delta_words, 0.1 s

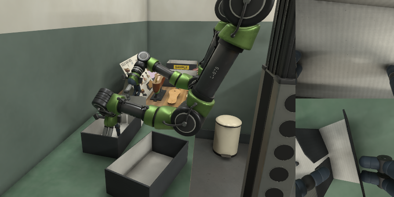R -92 437 1187, -17 97 -14, 43 20 88, 40, tips 0 -29 129, 12 27 131, -12 28 131. L -162 537 914, -5 100 0, 29 1 96, 126, tips 0 75 145, 12 -74 147, -12 -74 146. Base. Camera 552, 0 34 94, 100 0 0

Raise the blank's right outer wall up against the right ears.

R left 18 up 27 near 58 tipaway 2t500500499i500500500m500499500 L right 1 down 8 near 1 tipnear 2 close 1t500498502i500501499m500498499
